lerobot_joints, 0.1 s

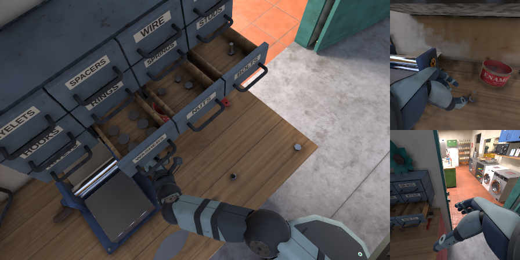R joints 170 27 32 44 71 -65 -20, 478 -319 533, 29 70 -65, 88 -47 -11, 81, tips 13 -10 103, 18 89 104, 3 90 105, -11 90 102. L joints 111 1 -37 59 -42 15 70, 739 260 74, 39 -66 -64, -86 -51 1, 18, tips 12 -18 104, 13 -60 105, 5 -37 63, -8 -34 56. Torso joints 702. Camera 390 329 891, 37 -22 -90, -67 -74 -9
{"right_j1.pos": 170.1, "right_j2.pos": 26.7, "right_j3.pos": 31.7, "right_j4.pos": 43.7, "right_j5.pos": 71.4, "right_j6.pos": -64.6, "right_j7.pos": -19.8, "right_grip.pos": 100, "right_thumb_x.pos": 12.5, "right_thumb_y.pos": -10.3, "right_thumb_z.pos": 103.3, "right_index_x.pos": 17.8, "right_index_y.pos": 89.0, "right_index_z.pos": 104.3, "right_middle_x.pos": 3.3, "right_middle_y.pos": 89.6, "right_middle_z.pos": 105.3, "right_ring_x.pos": -10.6, "right_ring_y.pos": 89.9, "right_ring_z.pos": 102.2, "left_j1.pos": 110.5, "left_j2.pos": 1.2, "left_j3.pos": -36.9, "left_j4.pos": 59.1, "left_j5.pos": -42.3, "left_j6.pos": 14.9, "left_j7.pos": 70.4, "left_grip.pos": 22, "left_thumb_x.pos": 12.4, "left_thumb_y.pos": -18.2, "left_thumb_z.pos": 104.3, "left_index_x.pos": 12.7, "left_index_y.pos": -60.1, "left_index_z.pos": 105.1, "left_middle_x.pos": 5.3, "left_middle_y.pos": -36.7, "left_middle_z.pos": 62.6, "left_ring_x.pos": -8.2, "left_ring_y.pos": -33.8, "left_ring_z.pos": 55.8, "t1.pos": 702.2}

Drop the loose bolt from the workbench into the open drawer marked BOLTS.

{"right_j1.pos": 170.1, "right_j2.pos": 26.6, "right_j3.pos": 31.6, "right_j4.pos": 43.6, "right_j5.pos": 71.3, "right_j6.pos": -64.7, "right_j7.pos": -19.8, "right_grip.pos": 100, "right_thumb_x.pos": 12.5, "right_thumb_y.pos": -10.3, "right_thumb_z.pos": 103.3, "right_index_x.pos": 17.8, "right_index_y.pos": 89.0, "right_index_z.pos": 104.3, "right_middle_x.pos": 3.3, "right_middle_y.pos": 89.6, "right_middle_z.pos": 105.3, "right_ring_x.pos": -10.6, "right_ring_y.pos": 89.9, "right_ring_z.pos": 102.2, "left_j1.pos": 109.8, "left_j2.pos": 1.5, "left_j3.pos": -36.7, "left_j4.pos": 57.6, "left_j5.pos": -42.3, "left_j6.pos": 14.5, "left_j7.pos": 70.6, "left_grip.pos": 22, "left_thumb_x.pos": 12.3, "left_thumb_y.pos": -18.3, "left_thumb_z.pos": 104.4, "left_index_x.pos": 12.6, "left_index_y.pos": -60.3, "left_index_z.pos": 105.1, "left_middle_x.pos": 5.3, "left_middle_y.pos": -36.7, "left_middle_z.pos": 62.7, "left_ring_x.pos": -8.9, "left_ring_y.pos": -33.8, "left_ring_z.pos": 55.4, "t1.pos": 702.1}
